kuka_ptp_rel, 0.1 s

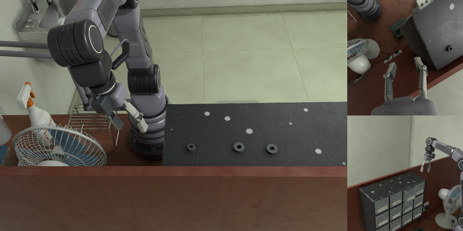R joints 1 9 73 12 99 17, 354 35 28, -2 20 -98, 27 94 19, 42. Camera 705 162 488, -63 -7 -78, -4 100 -6

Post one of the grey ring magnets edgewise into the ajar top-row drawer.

PTP_REL {A1 -0.17, A2 0.41, A3 -0.82, A4 2.69, A5 0.16, A6 4.09}
GRIP(36.0)
